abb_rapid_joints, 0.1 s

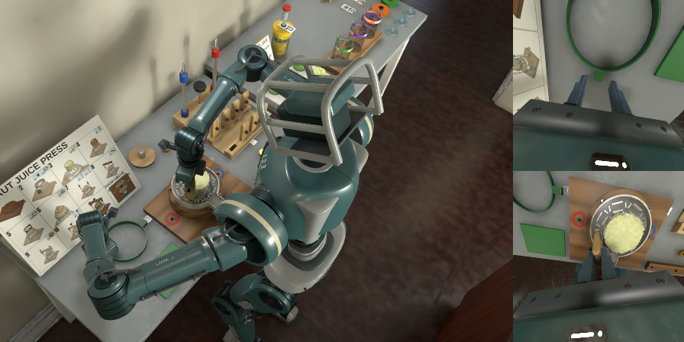R joints 98 -1 -101 97 -84 78 75, 338 90 196, 0 -1 -100, 38 -92 1, 11. L joints 80 66 -109 95 -98 62 -59, 427 384 49, 1 0 -100, -100 0 -1, 39. Torso joints 455. Base. Camera -175 659 1395, 26 -50 -82, -80 -59 11
T_ROB_R: MoveAbsJ [97.5,-1.4,-101.4,97.4,-83.7,78.2,74.9], vmax, fine, tool0;
T_ROB_R: g_MoveTo 10.9;
T_ROB_L: MoveAbsJ [79.8,66.3,-108.9,95.3,-97.9,61.7,-58.5], vmax, fine, tool0;
T_ROB_L: g_MoveTo 39.4;
Set_torso [454.9];
Set_base [0.0,0.0,0.0];

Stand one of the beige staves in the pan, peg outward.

T_ROB_R: MoveAbsJ [96.5,-1.3,-102.4,97.4,-84.8,77.3,74.9], vmax, fine, tool0;
T_ROB_R: g_MoveTo 6.9;
Set_base [-0.1,0.0,0.0];
